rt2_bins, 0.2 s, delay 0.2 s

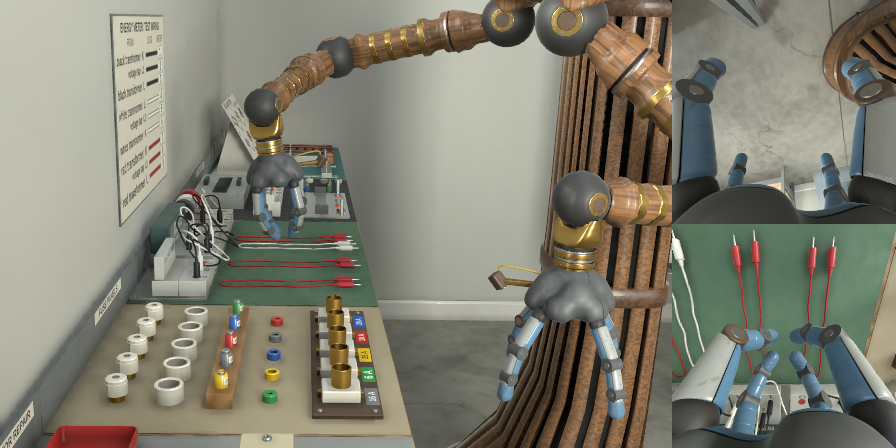R 610 -29 109, -17 -1 -98, 69 71 -13, 31, tips 0 -25 179, 25 0 179, 0 26 179, -25 0 179. L 158 598 51, 0 0 -100, 45 -89 0, 195, tips 0 110 179, 110 0 179, 0 -110 179, -110 0 179. Base. Camera 550 1700 576, -3 -97 -25, -100 3 3

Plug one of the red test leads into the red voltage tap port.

0 108 141 119 129 141 128 214 128 128 128 128 128 128 128 128 128 128 128 128 128 128 128 128 128 128 0 128 128 128 128 128 128 128 128 128 128 128 128 128 128 128
